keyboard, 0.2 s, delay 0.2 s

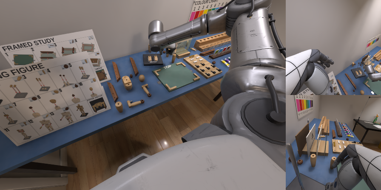R 162 411 701, -5 92 39, 99 1 10, 27, tips 14 21 134, 16 81 136, 7 48 77, -11 44 69. L -300 -105 376, 50 86 6, 12 0 -99, 104, tips 9 10 133, 25 -112 135, 7 -113 135, -11 -113 131. Base. Head -27 52. Camera 507, 0 79 61, 100 0 0

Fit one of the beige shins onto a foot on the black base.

R> d28 r5 s11 i7 q2 j1
